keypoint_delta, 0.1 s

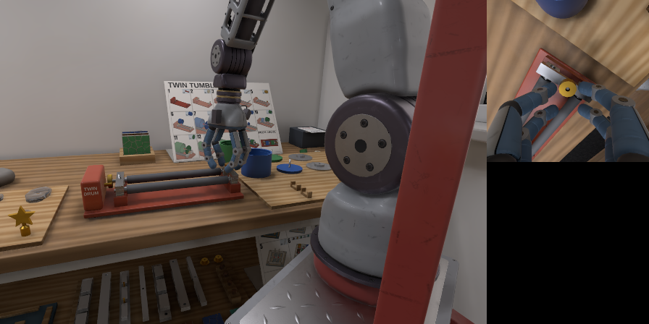R -40 212 696, -4 100 -6, 83 0 -56, 29, tips 18 -22 147, 18 22 147, -18 22 147, -18 -22 146. Base. Camera 290, 1 28 96, 100 -3 0

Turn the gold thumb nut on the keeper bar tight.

R503500498494500482518500514t500499500i500500500m500499499r500500500
